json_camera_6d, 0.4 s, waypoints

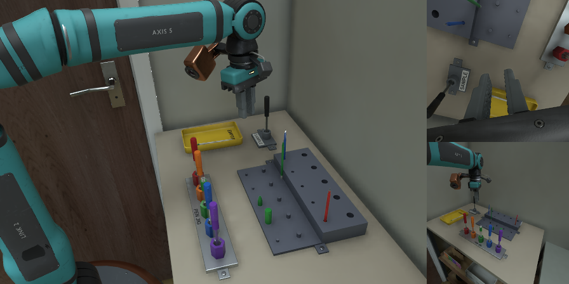R 83 -77 852, 11 84 53, -74 42 -52, 18. Camera 597, -8 -83 -56
{"arm": {"position": [0.083, -0.077, 0.852], "rotation": [0.664, 0.335, -0.669, -0.740, 0.421, -0.524], "gripper": 0.018}}

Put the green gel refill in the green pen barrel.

{"arm": {"position": [0.157, -0.038, 0.808], "rotation": [0.251, 0.516, -0.819, -0.964, 0.206, -0.166], "gripper": 0.018}}
